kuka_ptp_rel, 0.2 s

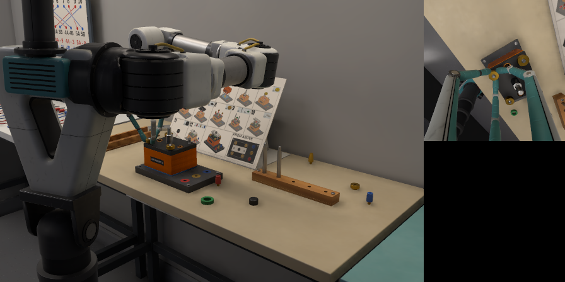R joints 90 15 -82 89 -94 97 -27, 497 74 107, 0 0 -100, 17 -99 0, 16, tips 0 -15 198, 12 3 198, -12 11 198. Torso joints 310. Base. Camera -668 -609 532, 88 36 -31, 38 -92 -1

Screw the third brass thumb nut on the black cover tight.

GRIP(34.7)
SET_index({index_x 0.0, index_y 1.0, index_z -1.0})
SET_middle({middle_x -1.0, middle_y -1.0, middle_z -1.0})
